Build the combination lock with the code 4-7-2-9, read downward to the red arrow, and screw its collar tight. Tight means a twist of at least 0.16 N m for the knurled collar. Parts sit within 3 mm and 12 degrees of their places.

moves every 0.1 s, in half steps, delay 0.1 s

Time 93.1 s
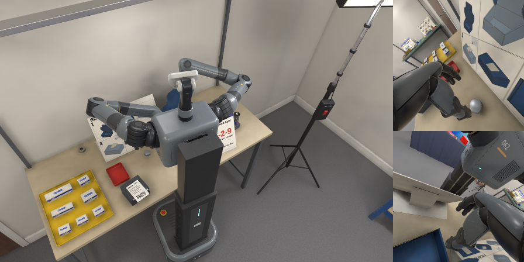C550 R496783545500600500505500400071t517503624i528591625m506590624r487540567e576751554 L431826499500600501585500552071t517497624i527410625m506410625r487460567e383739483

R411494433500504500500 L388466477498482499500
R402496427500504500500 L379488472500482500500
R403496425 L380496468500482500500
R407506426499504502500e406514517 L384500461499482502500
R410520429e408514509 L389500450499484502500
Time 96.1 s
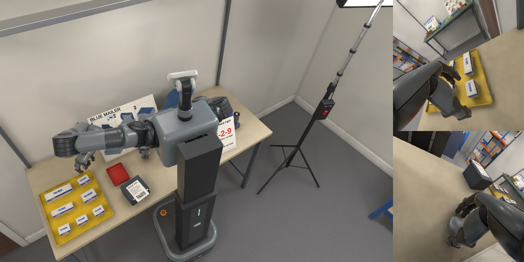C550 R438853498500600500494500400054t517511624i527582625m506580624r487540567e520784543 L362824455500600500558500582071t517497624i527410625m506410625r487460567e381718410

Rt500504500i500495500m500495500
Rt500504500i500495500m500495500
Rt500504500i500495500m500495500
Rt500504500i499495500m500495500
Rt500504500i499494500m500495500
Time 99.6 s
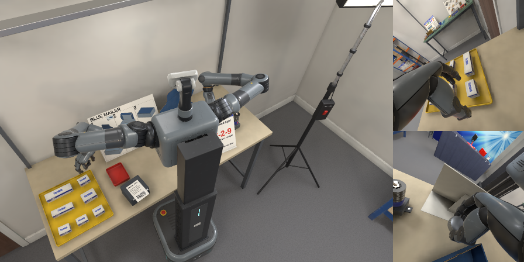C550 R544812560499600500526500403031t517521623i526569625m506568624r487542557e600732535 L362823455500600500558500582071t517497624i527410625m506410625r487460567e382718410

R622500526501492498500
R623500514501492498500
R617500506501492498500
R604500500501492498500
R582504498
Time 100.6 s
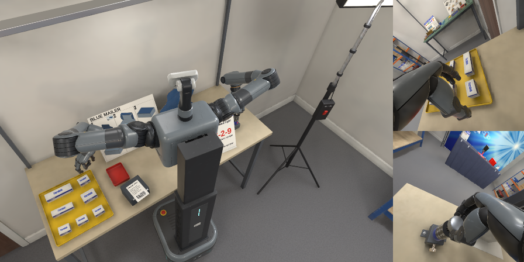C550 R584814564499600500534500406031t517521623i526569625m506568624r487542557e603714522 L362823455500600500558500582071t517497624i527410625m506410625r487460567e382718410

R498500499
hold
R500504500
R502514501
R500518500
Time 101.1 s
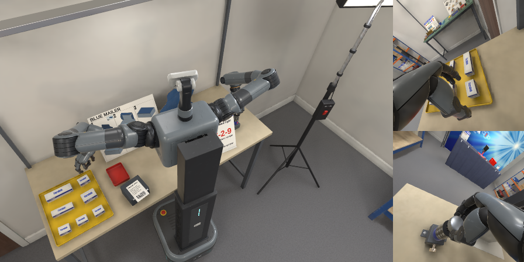C550 R584816564500600500534500406031t517521623i526569625m506568624r487542557e603715523 L362823455500600500558500582071t517497624i527410625m506410625r487460567e382718410

R500514500
R500512500
R500510500
R500508500
hold
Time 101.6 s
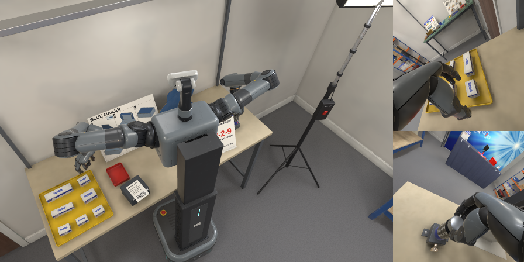C550 R584818564500600501534500406030t517521623i525569625m506567624r487542557e603717524 L362823455500600501558500582071t517497624i527410625m506410625r487460567e381718410

hold
hold
R500500500
R500494500
R499494498
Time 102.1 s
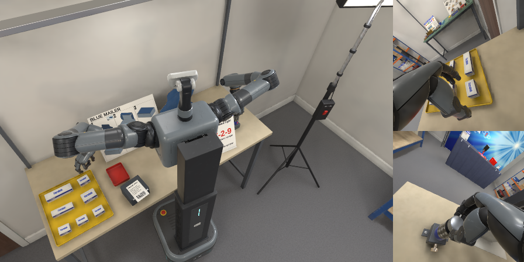C550 R584818564500600500534500406031t517521623i525569625m506567624r487542557e603717523 L362824455500600500558500582071t517497624i527410625m506410625r487460567e381718410

hold
R499502498
R499506498
R501508498
R500506500
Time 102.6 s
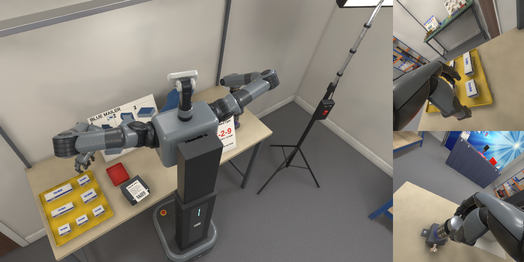C550 R584819563500600500534500406031t517521623i525569625m506567624r487542557e603717523 L362823455500600500558500582071t517497624i527410625m506410625r487460567e382718410

hold
R500500500
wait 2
R500506500t503519496m500491497r500501500
R500510500500506500500
R500508500500544500500
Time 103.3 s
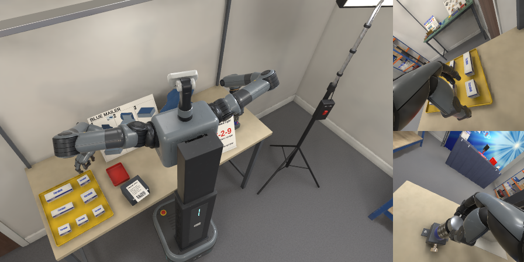C550 R584820563500600500532500405030t517521624i525569624m506567624r486543557e604718524 L362823455500600500558500582071t517497624i527410625m506410625r487460567e382718410

R500502500499582502500
R500502500501602502500
R500502500502606501500
R500502500500608500500
R500502500501608502500
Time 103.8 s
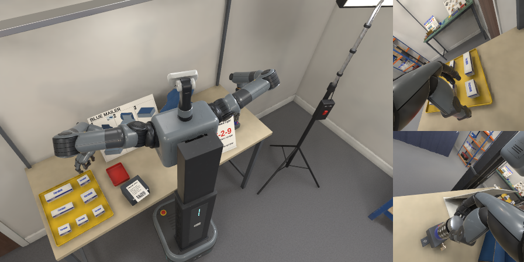C550 R583820564501600500448500415030t517521624i525568624m506566624r486543557e603715522 L362824455500600500558500582071t517497624i527410625m506410625r487460567e382718410

R500502500501606502500
R500502500502604501500
R502500499502588501500e499470468
R502500499502570501500e509486461
R502502499499562502500
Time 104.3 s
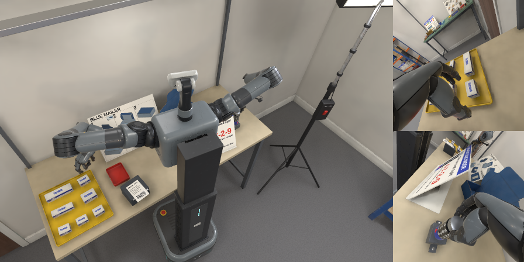C550 R583820564500600500402500482030t517521624i525568624m506567624r486543557e603707514 L362824455500600500558500582071t517497624i527410625m506410625r487460567e382718410

R502500499500568500500
R502500499500586500500
R501502498502602501500
R503502497502606501500e503486422
R501500496502586501500e497486443
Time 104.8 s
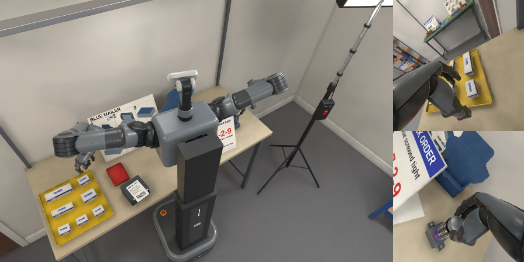C550 R583820564500600500419500558030t517521624i525569624m506567624r486543557e606704497 L362823455500600500558500582071t517497624i527410625m506410625r487460567e382718410

R501500496502546501500
R501500498500514500500
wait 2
R499500496t502511498i500494499m500495498
Rt500501500i500499500m500499500
Rt500499500i500501500m500501500
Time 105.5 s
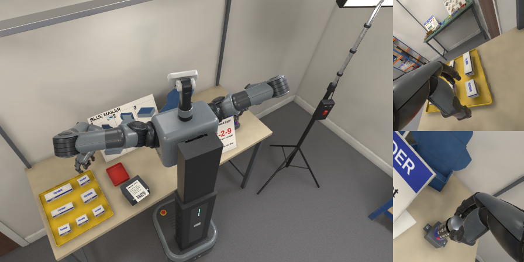C550 R583820564500600500432500573033t516520624i526570625m506569625r486543557e605703494 L362823456500600500558500582071t517497624i527410625m506410625r487460567e382718410

Rt500498500i500501500m500501500
Rt500498500i500502500m500502500
Rt500497500i500502500m500502500
Rt500496500i501506500m500508500r500499503
Rt500498500m500508500r500498506
Ri500503500r500497507
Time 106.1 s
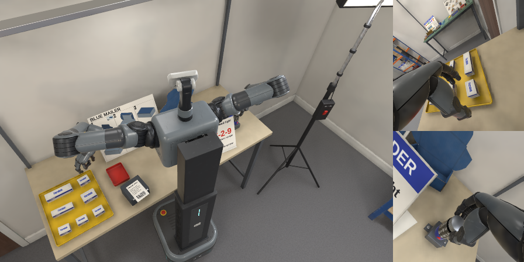C550 R583820564500600500432500573043t516516624i526576625m506576625r487542559e605702494 L362823455500600500558500582071t517497624i527410625m506410625r487460567e382718410

Ri500501500m500501500r500499506
R499500502500480500500r500500504
R498500501500436500500
R498500499500402500500r500500502e522550525
R500502500498388499500
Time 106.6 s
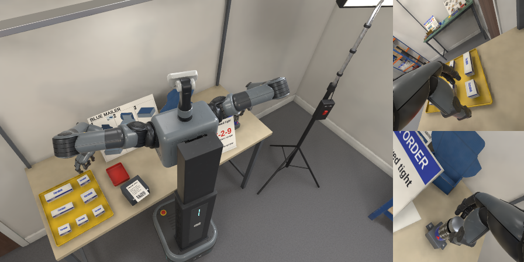C550 R583820564500600501408500540044t516516624i526577625m506577625r487541566e608708496 L362824455500600501558500582071t517497624i527410625m506410625r487460567e382718410

R502502501498386499500
R500500500498386499500
R499498498501386498500
R499498498501386498500
R501498498499386498500
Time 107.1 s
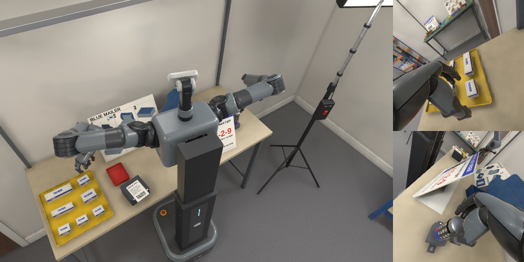C550 R583820563500600501420500440045t516516624i526577625m506577625r487540567e607715514 L362823456500600500558500582071t517497624i527410625m506410625r487460567e382718410

R502500499499386498500
R502500501499386498500
R499500502499386498500t501501500
R500500500499386498500
R500500500501386498500
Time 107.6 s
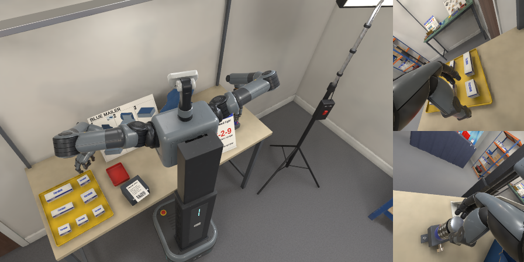C550 R584820563500600500512500401044t517517624i526577625m506577625r487540567e604718523 L362823456500600500558500582071t517497624i527410625m506410625r487460567e382718410

R499498502501408498500
R500500500501452498500
R498500499500486500500
hold
R500500500
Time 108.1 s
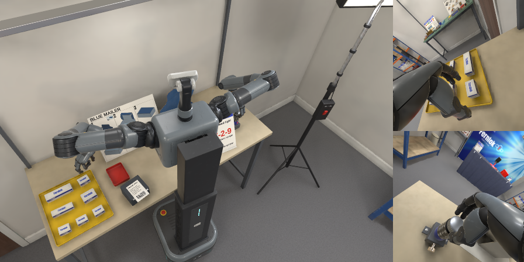C550 R584820563500600500552500415044t517517624i526577625m506577625r487540567e604718523 L362823455500600500558500582071t517497624i527410625m506410625r487460567e382718410

Rt500505500i500495500m500494500
hold
Rt499500500i500495500m500494500
Ri499495500m500494500
Rt500499500i500495500m500494500
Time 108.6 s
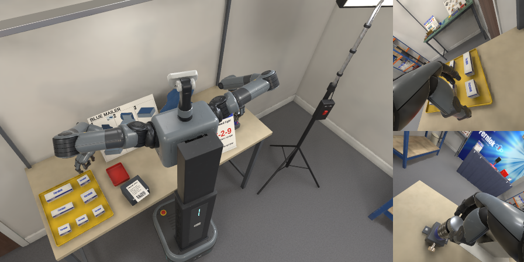C550 R584820563500600500552500414037t517517624i526571625m506570625r487540567e604718523 L362823455500600500558500582071t517497624i527410625m506410625r487460567e382718410

Ri499495500m500494500
Ri499494500m500494500
Rt500505499i500498499m500498499
Rt500513498i500496499m500496498r500500498
Rt501521496i499493498m500493497r500500497
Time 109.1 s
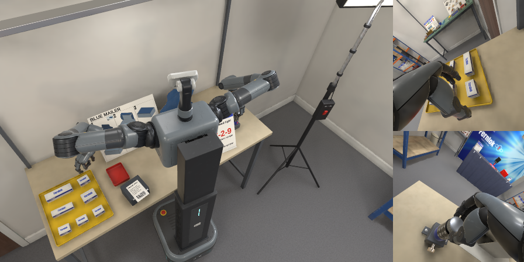C550 R584820563500600500552500414032t517518624i525567625m506566625r487540567e604718523 L362823455500600500558500582071t517497624i527410625m506410625r487460567e382718410

R500500500500520500500t502522495i499491497m500491496
R499500498500564500500t502522495i499489497m500489496r500500497
R499500498500598500500r500500497
R499500498499610502500
R499500498501610502500r500500497
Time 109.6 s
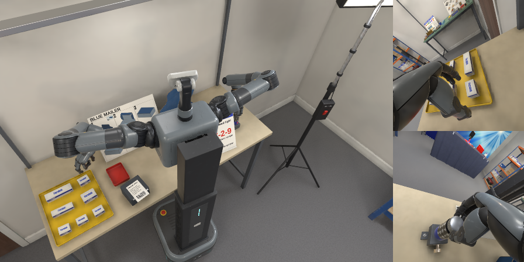C550 R583820563500600500493500400030t516520623i525566624m506565625r487541562e604718523 L362823456500600500558500582071t517497624i527410625m506410625r487460567e382718410

R499500498502610501500
R499500498500610500500
R501500498499612502500t503522495r500501497e514484450
R501500498501612502500
R501500498502612501500
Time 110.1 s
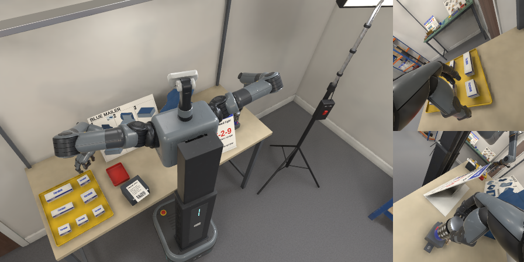C550 R583820564500600500411500455030t516519623i525566624m506565625r487541558e607714513 L362823456500600500558500582071t517497624i527410625m506410625r487460567e382718410

R501500498502610501500e510480426
R501500498502610501500r500501499
R502500499502612501500
R502500499502612501500e492470431
R501498498501590502500
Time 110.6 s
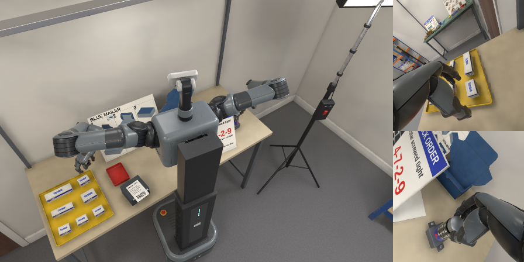C550 R583820565500600500416501554030t516520623i525566625m506565625r486542556e608707494 L362823455500600500558500582071t517497624i527410625m506410625r487460567e381718410

R501498496501546502500
hold
R499498496501500498500
Rt504521496
hold
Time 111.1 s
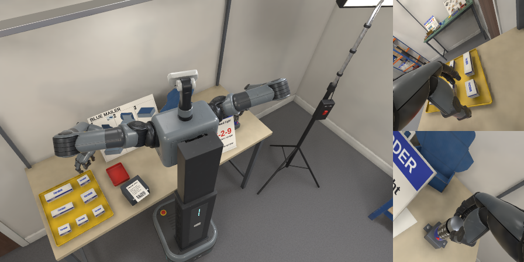C550 R583820565500600500429500570030t516520623i525567625m506565625r486542556e607705492 L362823456500600500558500582071t517497624i527410625m506410625r487460567e381718410

Rt502512498i499494499m500494498
Rt500501500i500499500m500499500
Rt500499500i500501500m500501500
Rt500498500i500501500m500501500
R499500498t500498499i500501499m500502499
Rt500497499i500502499m500502499
Rt500494500i501509500m500510499r500499503
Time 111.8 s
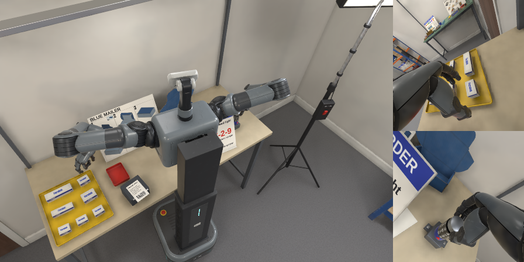C550 R583820564500600500428500570036t516517623i526570624m506569625r486542556e607705492 L362823455500600500558500582071t517497624i527410625m506410625r487460567e381718410

Rt501497500m500511499r500499505
Rt501500500i501505500m500508499r500500506
Rt501503500m500502500r500499506
R500500500500480500500m500499501r500499505
R501500498500440500500r500499504
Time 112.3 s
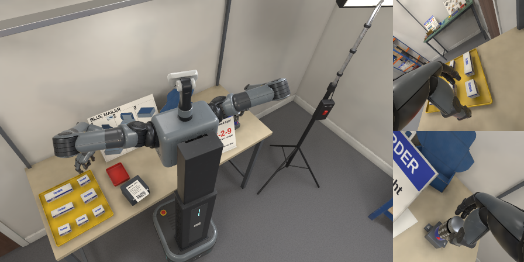C550 R583820564500600500425500566045t517516623i526577624m506578624r487541564e607706492 L362824455500600500558500582071t517497624i527410625m506410625r487460567e381718410

R499502498498408499500m500499500
R501502498498396499500
R502500501498392499500
R500500500500392500500
R498500499501394498500
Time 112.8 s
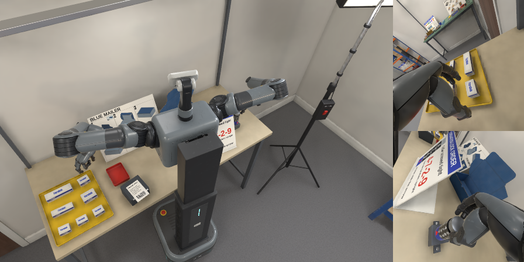C550 R583820564499600501402500479044t517516623i526577624m506577624r487541567e609714506 L362823456500600500558500582071t517497624i527410625m506410625r487460567e381718410

R501500498499394498500
R501500498499392498500
R502500499499392498500
R501500498499392498500
R500500500499394498500
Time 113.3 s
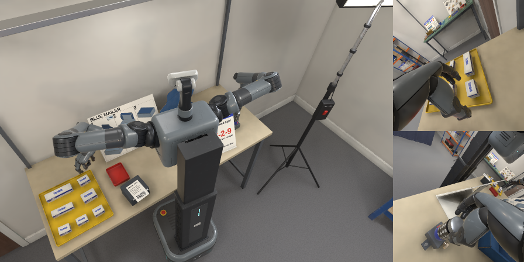C550 R583820563500600501463500407045t517516623i526577624m506577624r487541567e605717521 L362823455500600500558500582071t517497624i527410625m506410625r487460567e381718410

R500500500499394498500
R502500501501392498500
R500500500501412498500
R500500500501454498500
hold
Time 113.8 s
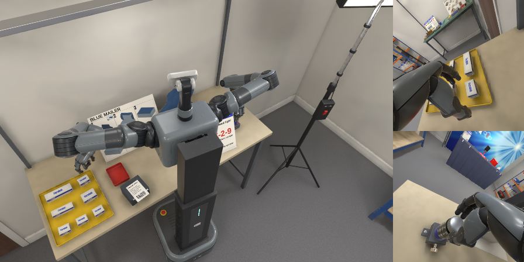C550 R584820563500600500540500408044t517516623i526577624m506577624r487541567e604718524 L362824455500600500558500582071t517497624i527410625m506410625r487460567e381718410

hold
hold
Rt500505500i500495500m500495500
hold
Rm500495500
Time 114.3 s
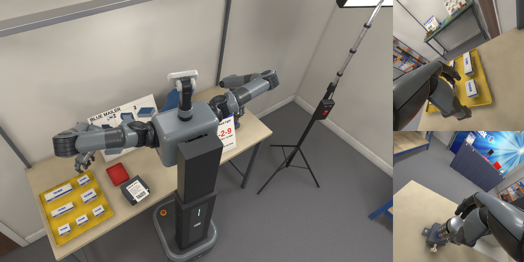C550 R584820563500600500541500409039t517518623i526573624m506574624r487541567e604718524 L362823455500600500558500582071t517497624i527410625m506410625r487460567e381718410

Rt500498500i500496500m500495500
Ri500496500m500495500
Ri500496500m500495500
Ri500496500m500495500
Ri500501500m500498500
